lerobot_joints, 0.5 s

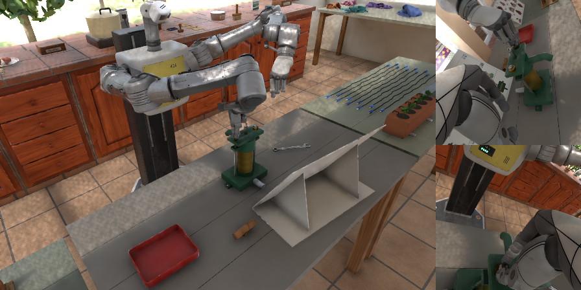R joints 97 32 -64 56 132 -110 -92, 656 -62 225, -1 0 -100, -86 51 0, 1, tips 16 38 134, 17 62 135, 7 49 68, -11 47 60. L joints 104 79 -83 113 118 -54 -7, 603 203 264, 0 -1 -100, -49 87 -1, 14, tips 16 -30 122, 18 -72 124, 7 -47 80, -11 -44 71. Torso joints 595. Base. Camera 1269 -652 765, -63 53 -57, 65 76 -3
{"right_j1.pos": 97.3, "right_j2.pos": 32.0, "right_j3.pos": -64.5, "right_j4.pos": 56.4, "right_j5.pos": 132.1, "right_j6.pos": -110.2, "right_j7.pos": -92.1, "right_grip.pos": 1, "right_thumb_x.pos": 16.4, "right_thumb_y.pos": 37.9, "right_thumb_z.pos": 134.5, "right_index_x.pos": 17.4, "right_index_y.pos": 62.1, "right_index_z.pos": 135.4, "right_middle_x.pos": 7.3, "right_middle_y.pos": 48.5, "right_middle_z.pos": 67.8, "right_ring_x.pos": -10.6, "right_ring_y.pos": 46.9, "right_ring_z.pos": 60.2, "left_j1.pos": 104.2, "left_j2.pos": 78.9, "left_j3.pos": -83.0, "left_j4.pos": 113.2, "left_j5.pos": 118.3, "left_j6.pos": -53.8, "left_j7.pos": -7.0, "left_grip.pos": 13, "left_thumb_x.pos": 16.2, "left_thumb_y.pos": -29.7, "left_thumb_z.pos": 122.4, "left_index_x.pos": 17.5, "left_index_y.pos": -72.3, "left_index_z.pos": 123.9, "left_middle_x.pos": 7.1, "left_middle_y.pos": -46.8, "left_middle_z.pos": 80.0, "left_ring_x.pos": -10.7, "left_ring_y.pos": -43.6, "left_ring_z.pos": 70.8, "t1.pos": 594.7, "forward.pos": 0.0, "left.pos": 0.0, "turn_left.pos": 0.0}

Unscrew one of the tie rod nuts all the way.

{"right_j1.pos": 97.3, "right_j2.pos": 32.2, "right_j3.pos": -64.5, "right_j4.pos": 56.6, "right_j5.pos": 132.2, "right_j6.pos": -110.0, "right_j7.pos": -91.5, "right_grip.pos": 3, "right_thumb_x.pos": 16.5, "right_thumb_y.pos": 37.1, "right_thumb_z.pos": 134.4, "right_index_x.pos": 17.5, "right_index_y.pos": 64.1, "right_index_z.pos": 135.6, "right_middle_x.pos": 7.2, "right_middle_y.pos": 48.0, "right_middle_z.pos": 68.1, "right_ring_x.pos": -10.6, "right_ring_y.pos": 46.2, "right_ring_z.pos": 60.5, "left_j1.pos": 104.2, "left_j2.pos": 78.8, "left_j3.pos": -83.0, "left_j4.pos": 113.1, "left_j5.pos": 118.4, "left_j6.pos": -53.8, "left_j7.pos": -7.0, "left_grip.pos": 13, "left_thumb_x.pos": 16.4, "left_thumb_y.pos": -30.2, "left_thumb_z.pos": 122.4, "left_index_x.pos": 17.3, "left_index_y.pos": -72.1, "left_index_z.pos": 123.8, "left_middle_x.pos": 7.1, "left_middle_y.pos": -46.9, "left_middle_z.pos": 79.4, "left_ring_x.pos": -10.7, "left_ring_y.pos": -43.7, "left_ring_z.pos": 70.5, "t1.pos": 594.7, "forward.pos": -0.1, "left.pos": 0.0, "turn_left.pos": 0.0}
